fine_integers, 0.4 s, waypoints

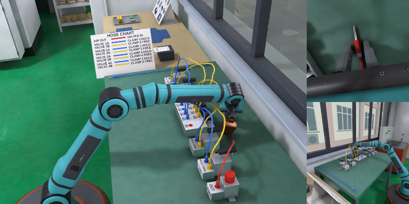R 810 574 17, -8 45 -89, 99 17 0, 25. Base. Camera 939 -778 1001, -31 77 -55, 94 34 -7
80975,57357,1677,-17742,-21024,-4213,2530,0,0,0

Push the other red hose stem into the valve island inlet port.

80962,57412,1605,-17741,-21063,-4301,30,-14,16,-1
